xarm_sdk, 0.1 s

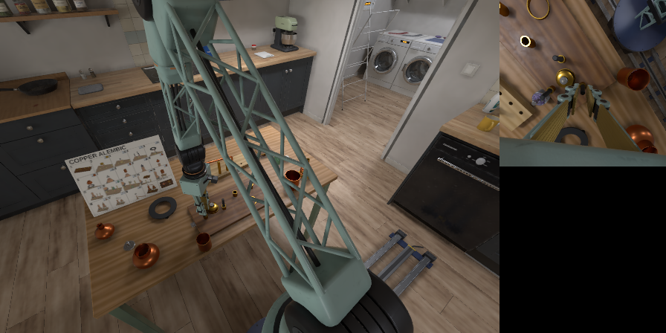R 651 30 93, 0 1 -100, -71 71 0, 20. Base. Camera 50 165 898, 61 -40 -68, -54 -84 0
arm.set_servo_cartesian([651.4, 30.1, 93.4, 179.8, 0.5, -135.1])
arm.set_gripper_position(97)
base.move(0.0, 0.0, 0.0)

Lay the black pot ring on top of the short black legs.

arm.set_servo_cartesian([651.3, 30.4, 115.0, 179.8, 0.5, -135.0])
base.move(0.1, 0.2, 0.0)
